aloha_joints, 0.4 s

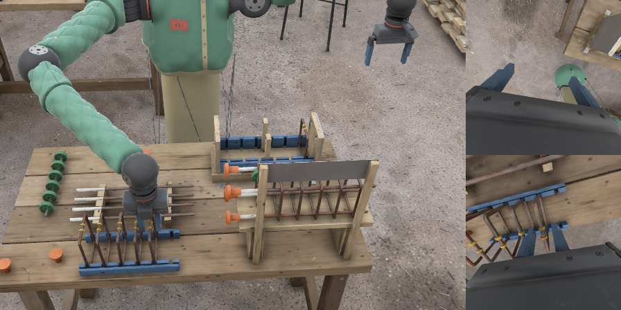R joints 97 27 -102 68 -80 82 -138, 984 -164 124, 0 2 -100, 5 100 2, 32. L joints 13 105 0 114 108 -95 23, 556 605 330, 0 0 -100, 0 -100 0, 110. Torso joints 611. Base. Camera 1837 -66 1154, -73 10 -68, 13 99 2
[0.225, 1.832, -0.006, 1.991, 1.893, -1.661, 0.404, 1.00, 1.687, 0.475, -1.789, 1.180, -1.398, 1.434, -2.406, 0.29, 0.611, 0.000, 0.000, 0.000]

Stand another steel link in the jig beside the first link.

[0.226, 1.832, -0.007, 1.991, 1.893, -1.661, 0.405, 1.00, 1.689, 0.476, -1.788, 1.180, -1.397, 1.437, -2.407, 0.00, 0.611, 0.000, 0.000, 0.000]
